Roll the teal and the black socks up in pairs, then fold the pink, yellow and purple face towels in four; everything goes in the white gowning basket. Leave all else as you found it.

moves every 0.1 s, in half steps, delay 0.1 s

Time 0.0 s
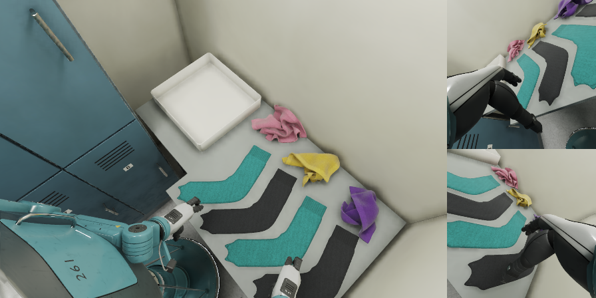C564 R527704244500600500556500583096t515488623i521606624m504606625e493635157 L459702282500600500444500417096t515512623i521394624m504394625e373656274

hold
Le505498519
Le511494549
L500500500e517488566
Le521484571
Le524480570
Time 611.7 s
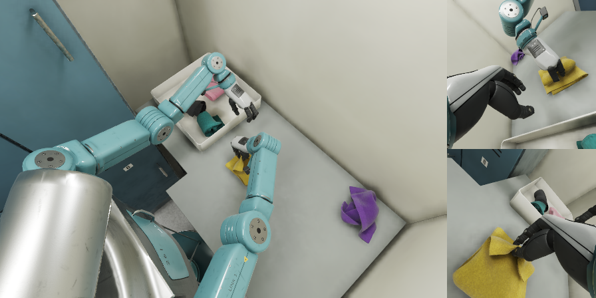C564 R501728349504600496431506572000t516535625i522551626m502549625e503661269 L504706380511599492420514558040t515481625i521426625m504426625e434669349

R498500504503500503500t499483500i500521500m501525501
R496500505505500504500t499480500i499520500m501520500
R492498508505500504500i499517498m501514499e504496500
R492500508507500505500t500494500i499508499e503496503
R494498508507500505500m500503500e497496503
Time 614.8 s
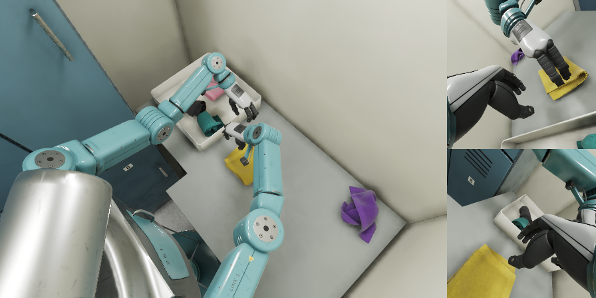C564 R495713356492599508431489572045t515517625i521576625m504577625e509654268 L504706380511599492420514558040t515481625i521426625m504426625e434669349

R487504494499498502500
R477506488498498505500e507520490
R468504484498500510500e509534484
R462500481497500512500e505540478
R465496480498502514500e504546476
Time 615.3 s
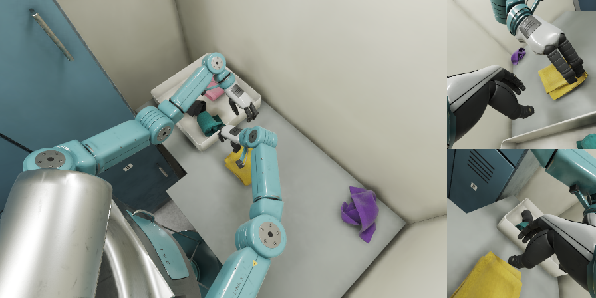C564 R489714353487599506431487571045t515517625i521576625m504577625e511658266 L504706380511599492420514558040t515481625i521426625m504426625e434669349

R477490479501508513500e504554467
R496482479504514511500e503562458
R524474480505524509500e501564452
R555474478504534506500e499566447
R587476471505546502500e495566441
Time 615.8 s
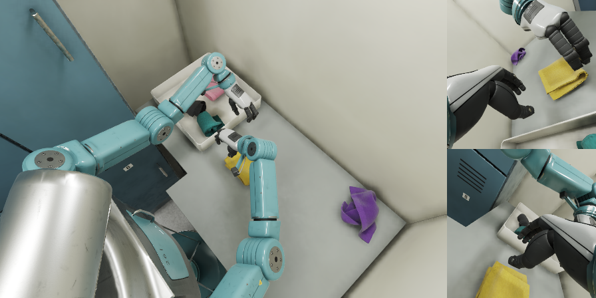C564 R488709348479597511443479580045t515517625i521576625m504577625e512673256 L504706380511599492420514558040t515481625i521426625m504426625e434669349

R619480458505556498500e492566433
R644484441502566496500e489562432
R658492423500572496500e485556430
R663498403498574495500e482550431
R655500387495574491500e483542434
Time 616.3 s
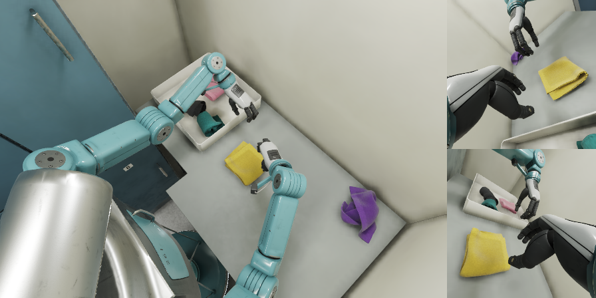C564 R524705333490597523495477597045t515517625i521576625m504577625e509690239 L504706380511599492420514558040t515481625i521426625m504426625e434669349

R641502378495570491500e483534438
R620500380494564493500e484526447
R594500391494554493500e486520457
R566498413494540493500e490514469
R543498442496526494500e494508480
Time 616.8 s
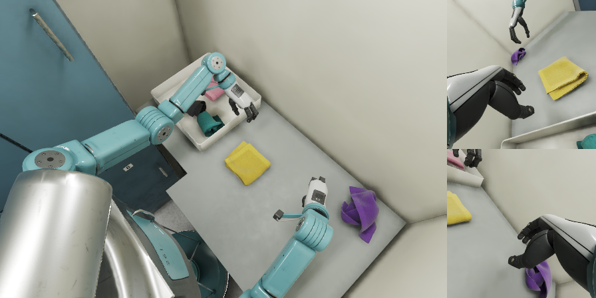C564 R556705301509598519548479585045t515517625i521576625m504577625e505698223 L504706380511599492420514558040t515481625i521426625m504426625e434669349

R520498474499512497500
hold
hold
hold
hold
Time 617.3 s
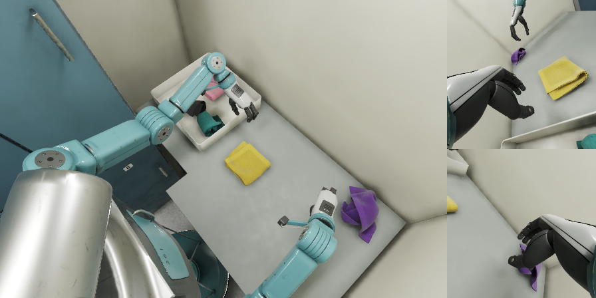C564 R560704296512598518555479581045t515517625i521576625m504577625e504700220 L504706380511599492420514558040t515481625i521426625m504426625e434669349

hold
L499502493t500502500i500498500m500498500
L498504486500502500500t500507500i500492500m500492500
L497508477t500513500i500487500m500487500e485522495
L497514468500504500500t500515500i500485500m500485500e476528496
L493518462500504500500e473534492
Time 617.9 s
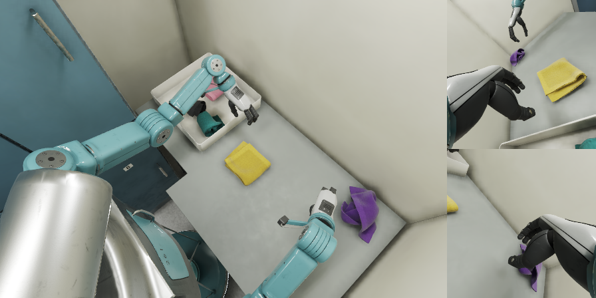C564 R560704296512598518555479581045t515517625i521576625m504577625e504699220 L503707377511599492421514559055t515488625i521418625m504418626e433672348

L494522458498506499500e474534491
L494524458498506499500e475530491
L494526460498506499500e480528487
L495528461500506500500e484528482
L495530463
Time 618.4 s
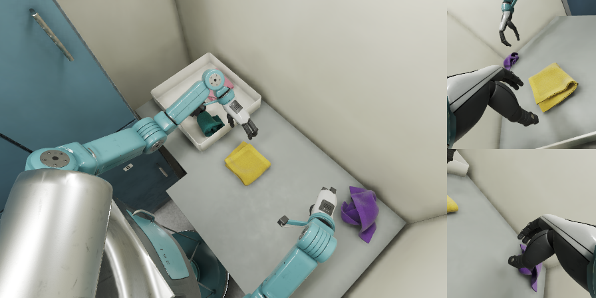C564 R560704296512598518555479581045t515517625i521576625m504577625e504700220 L502712366511599491423514563075t515498625i521408625m504408625e426680345

L496530465500504500500
L495532467498504499500
L494534469498504499500
L494538469e481518487
L496540474500502500500e481512494
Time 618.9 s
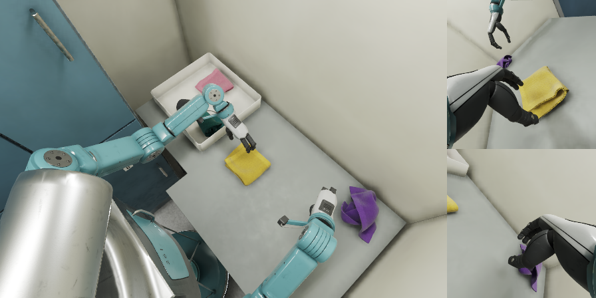C564 R560704296512598518555479581045t515517625i521576625m504577625e504700220 L500721357511599490426514566075t515499625i521408625m504408625e423687340

L497542481500502500500e487510494
L499540488
L501536494
L501528498
L501520498
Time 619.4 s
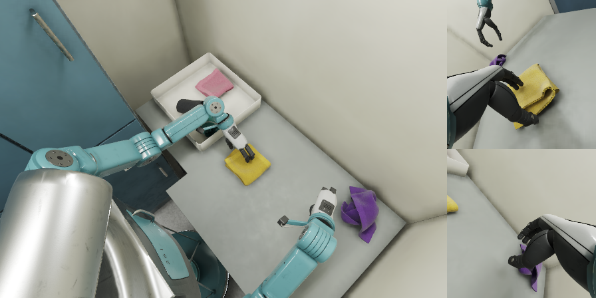C564 R560704296512598518555479581045t515517625i521576625m504577625e504700220 L499731352511599490427514567075t515499625i521408625m504408625e420690338

hold
hold
L499500502
hold
hold
L500500500
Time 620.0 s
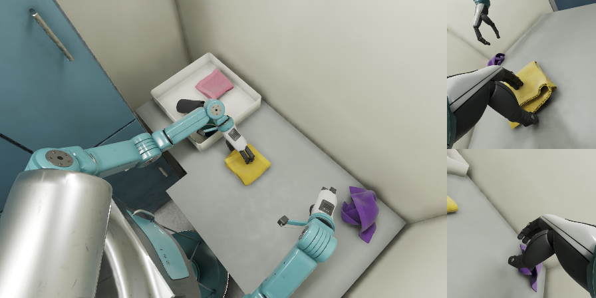C564 R560704296512598518555479581045t515517625i521576625m504577625e504700220 L499734352511599490427514567076t515499625i521408625m504408625e420690338

L500502500
L500504500
L501506498
L501508498
L501508498
L500506500
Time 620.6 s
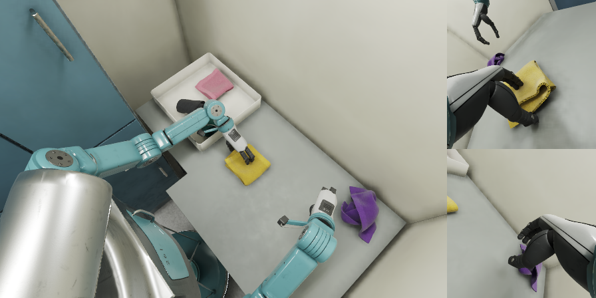C564 R560704296512598518555479581045t515517625i521576625m504577625e504700220 L500735352511599490427515567076t515499624i521408625m504408625e420690337

hold
L500506500
hold
R500500500 Lm499500500
Li500502500m499501500
Lt500495500i500505500m500505500
Li500506500
L500506500498500499500i500506500m500505500
Lt500495500i500506500m500505500
L497506501498500499500t500495500i500506500m500505500
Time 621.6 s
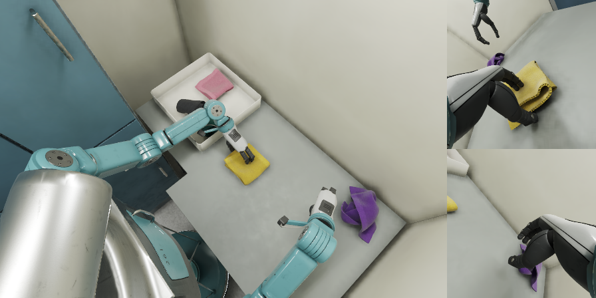C564 R560704296512598518555479581045t515517625i521576625m504577625e504700220 L500735352511599490427515567069t515496624i521412625m504412625e420690337

L497508501497500497500t500495500i500506500m500505500
Lt500495500i500505500m500505500
L498508499496500498500t500495500i500505500m500505500
Lt500494500i500505500m500505500
L500506500496500498500i500505500m500505500
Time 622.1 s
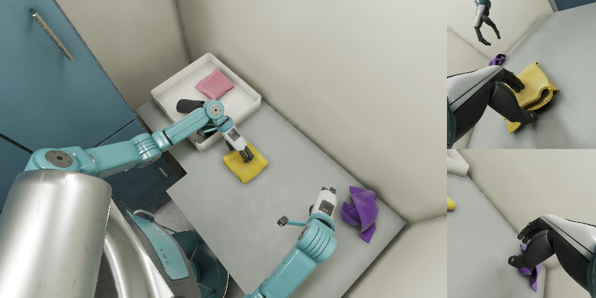C564 R560704296512598518555479581045t515517625i521576625m504577625e504700220 L500735352513599489427517566059t515493624i521419625m504418625e420690338

L500506500497500497500t500494500i500505500m500505500
Lt500494500i500505500m500505500
L498508499497500497500t500494500i500505500m500505500
Lt500495500i500505500m500505500
L498508499496500498500t500495500i500505500m500505500
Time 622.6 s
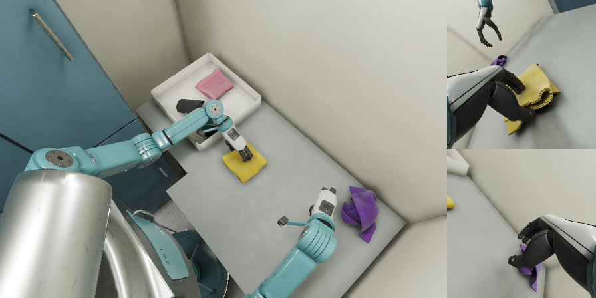C564 R560704296512598518555479581045t515517625i521576625m504577625e504700220 L500735352515598487428520566047t515487624i521425625m504425625e420690337

L498506499495500496500t500495500i500505500m500505500
L498506499495500496500t500495500i500505500m500505500
L497508501495500496500t500495500i500506500m500505500
L498508499495500496500t500495500i500506500m500505500
L498508499495500496500i500506500m500505500
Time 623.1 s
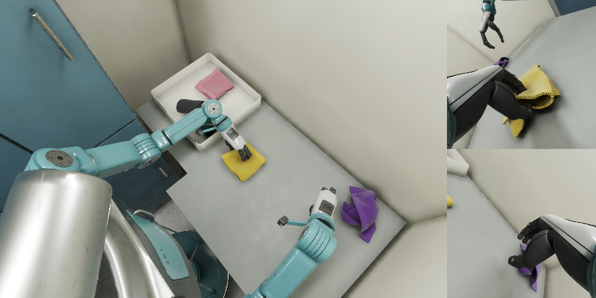C564 R560704296512598518555479581045t515517625i521576625m504577625e504700220 L500735352518597484428524566035t515481624i521431626m504431625e419690337

L498506499495500496500t500496501i500507500m500506500
L497508501493500495500t500496500i500507499m500506499
L497508501492500492500t500495500i500508499m500506499
L498508499492500492500t500494499i500508499m500506499
L500508500493500495500t500494500m500506500
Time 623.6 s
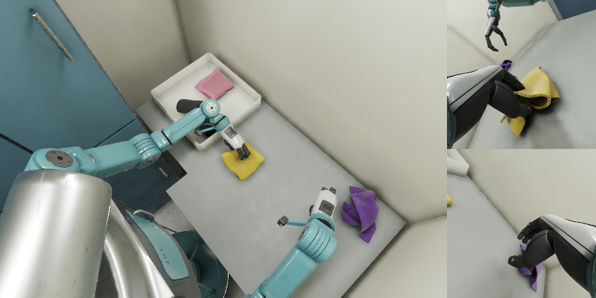C564 R560704296512598518555479581045t515517625i521576625m504577625e504700220 L499734352523595479430531564024t515477624i521438626m504437626e419690337

L500508500493500495500i500508499m500506500
L497508501494500493500t499500500i500503499m500506499
Lm500508499
L498508499498500499500t500497500i499504499m500503499
Lt501486497i499512496m500506497
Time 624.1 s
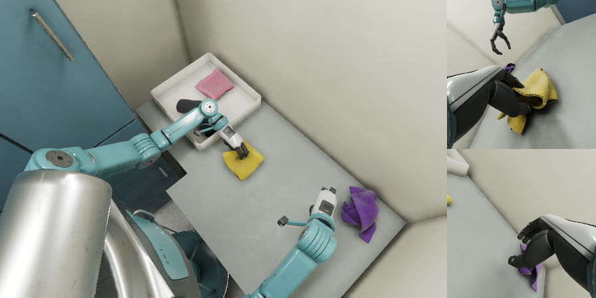C564 R560704296512598518555479581045t515517625i521576625m504577625e504700220 L500734352528593475432538563018t515474624i522441626m504442627e419690337

Lt502475493i499518493m501509495
Lt503470489i498522490m501512494
L497506501i498521491
hold
Lt502474490
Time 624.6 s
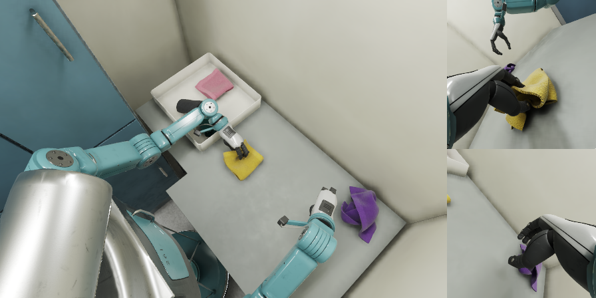C564 R560704296512598518555479581045t515517625i521576625m504577625e504700220 L500734352528592474432538563010t516469624i523445626m505443626e419691337

Lt504473490i499521491m500512495
Li500522491
hold
Lt503471489i498522490m501513494
Li498522490
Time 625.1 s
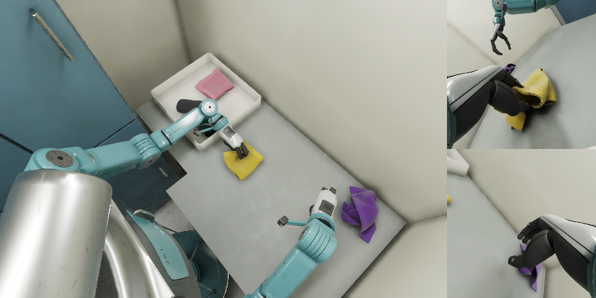C564 R560704296512598518555479581045t515517625i521576625m504577625e504700220 L500734352529592474432539563009t515469624i521446626m503444626e419690337

hold
Li498523490
hold
L500500500500500500500
Lt503470488m501513494
L498500499
L498492499t504469488
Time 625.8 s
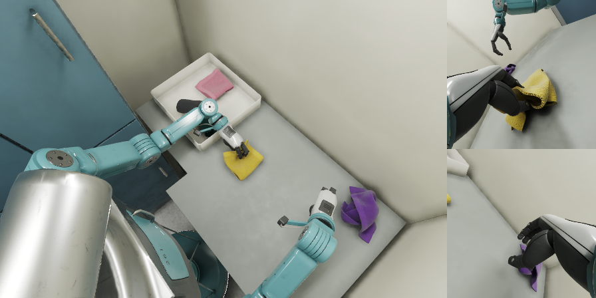C564 R560704296512598518555479581045t515517625i521576625m504577625e504700220 L500734352529592474432539562009t515470624i521447626m503445626e419691337

L500484500499498502500
L503478499i498523489
L504474495
L505472493502498501500
L505474493
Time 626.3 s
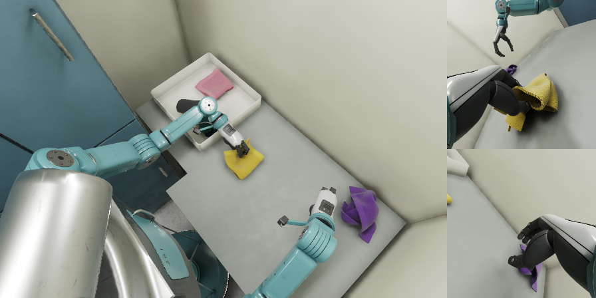C564 R560704296512598518555479581045t515517625i521576625m504577625e504700220 L500729352528592474431538562008t514469624i521447626m502446626e418691337

L504476495500498500500
L504480495500498500500
L504486495
L503490497
hold
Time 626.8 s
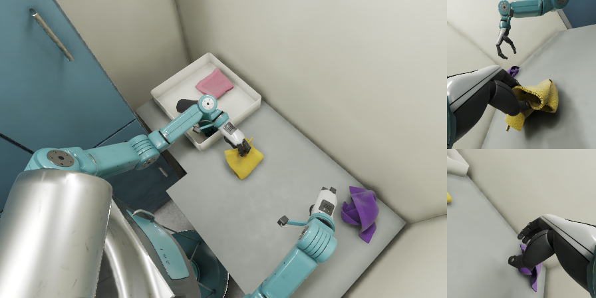C564 R560704296512598518555479581045t515517625i521576625m504577625e504700220 L501724350528593475430537561008t514470624i520447626m502446626e417692337

Lm503512494
hold
hold
hold
hold
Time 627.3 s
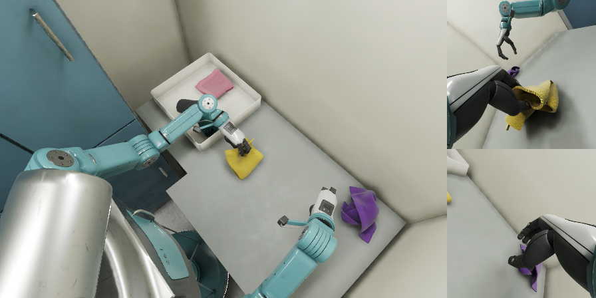C564 R560704296512598518555479581045t515517625i521576625m504577625e504700220 L501723350528593475430538561008t514469624i521447626m503446626e418692337

L501494498500498500500
L503486499500496500500
L506476501499492502500
L508468501501490503500
L508462501502488501500
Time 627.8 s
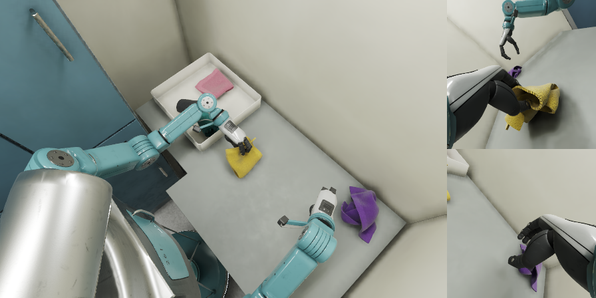C564 R560704296512598518555479581045t515517625i521576625m504577625e504700220 L502719350529593476427537558008t514469624i521447626m503446626e417692336

L508458501502488501500
L507456503500486500500
L507454505499484502500
L506454507499482502500t505469488
L505454509502480501500
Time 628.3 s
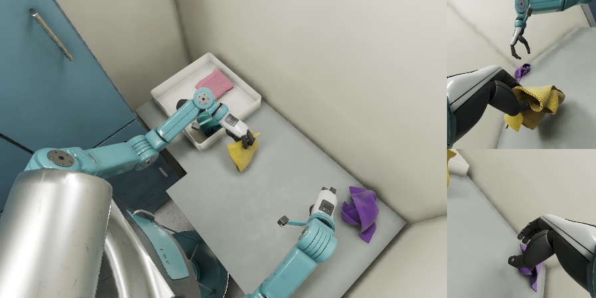C564 R560704296512598518555479581045t515517625i521576625m504577625e504700220 L504708351530593481420536548008t513470624i521447626m503446626e417692337

L505456509502478501500
L504456511500480500500
L504460511500482500500
L502464510499484502500
L501474507500488500500m501513494
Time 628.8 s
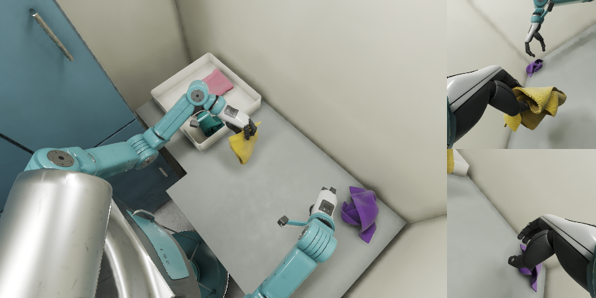C564 R560704296512598518555479581045t515517625i521576625m504577625e504700220 L506696354532594487412535534008t512470624i521448626m503445626e416692337

L501482507500492500500
hold
L499496502500498500500
L500500500t507468488i498522490
hold
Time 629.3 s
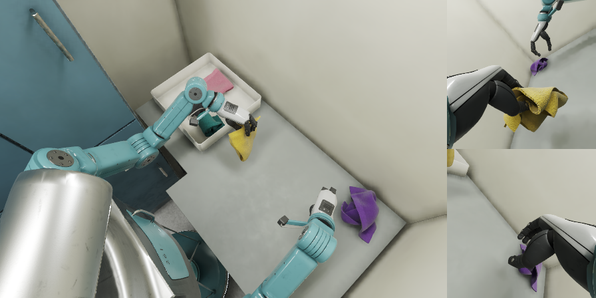C564 R560704296512598518555479581045t515517625i521576625m504577625e504700220 L506693355533594489411535529008t511470624i521448626m502446627e417691338

hold
Li497522490m503514494
Lm503514493
Lt506466487
Li497521490
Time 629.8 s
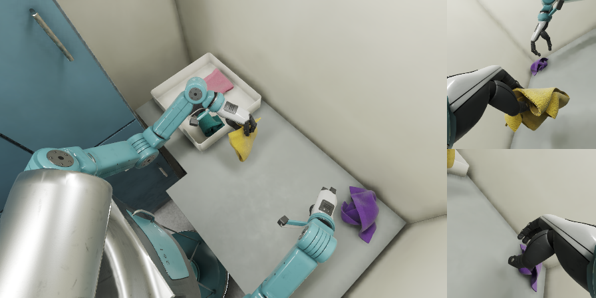C564 R560704296512598518555479581045t515517625i521576625m504577625e504700220 L506693355533594489411535529008t512471625i521450626m506446627e417691338

hold
hold
hold
hold
hold
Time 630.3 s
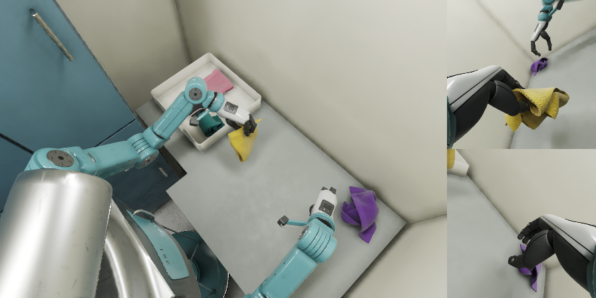C564 R560704296512598518555479581045t515517625i521576625m504577625e504700220 L506693355533594489411535529008t512471625i522450626m507446627e417691338

hold
hold
hold
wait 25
L502500505500496500500
L507500525500486500500e509500495
